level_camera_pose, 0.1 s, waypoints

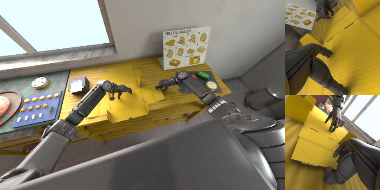R 135 618 429, -29 95 -8, -95 -28 13, 16, tips 14 19 91, 14 60 92, 5 37 62, -8 34 55, -18 33 50. L -133 619 385, 2 100 2, -86 3 -51, 81, tips 13 10 102, 20 -89 104, 5 -91 105, -8 -33 55, -18 -33 50. Base. Head -17 58. Camera 631, 0 85 53, 100 0 0
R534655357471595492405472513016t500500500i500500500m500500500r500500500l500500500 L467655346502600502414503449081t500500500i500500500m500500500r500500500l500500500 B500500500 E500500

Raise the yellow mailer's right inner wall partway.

R533657357471595492405472513016l501500500 L466658346499600499414498450073t501496501m499504502r500500499l500500499 B500499500 E499499
